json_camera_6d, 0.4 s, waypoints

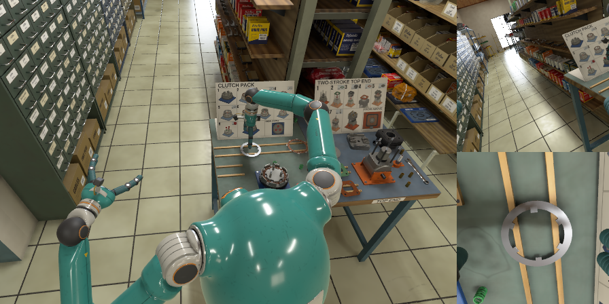R 101 -77 1389, -3 73 69, -5 -69 72, 120, tips 0 -69 146, 12 68 146, -12 68 147. L -357 56 889, 17 -63 76, 90 41 14, 126, tips 0 75 145, 12 -74 147, -12 -74 147. Base. Camera 1011, 4 -72 -70
{"right": {"position": [0.101, -0.077, 1.389], "rotation": [-0.998, 0.012, -0.054, -0.048, -0.688, 0.725], "gripper": 0.120, "thumb": [0.000, -0.069, 0.146], "index": [0.012, 0.068, 0.146], "middle": [-0.012, 0.068, 0.147]}, "left": {"position": [-0.357, 0.056, 0.889], "rotation": [0.396, -0.659, -0.639, 0.902, 0.410, 0.137], "gripper": 0.126, "thumb": [0.000, 0.075, 0.145], "index": [0.012, -0.074, 0.147], "middle": [-0.012, -0.074, 0.147]}, "base": [0.000, 0.000, 0.000]}

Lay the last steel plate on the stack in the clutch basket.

{"right": {"position": [0.096, -0.057, 1.420], "rotation": [-0.999, 0.018, -0.048, -0.047, -0.697, 0.716], "gripper": 0.120, "thumb": [0.000, -0.070, 0.146], "index": [0.012, 0.068, 0.146], "middle": [-0.012, 0.068, 0.147]}, "left": {"position": [-0.357, 0.056, 0.889], "rotation": [0.396, -0.659, -0.639, 0.902, 0.410, 0.136], "gripper": 0.126, "thumb": [0.000, 0.075, 0.145], "index": [0.012, -0.074, 0.147], "middle": [-0.012, -0.074, 0.147]}, "base": [0.000, 0.000, 0.000]}
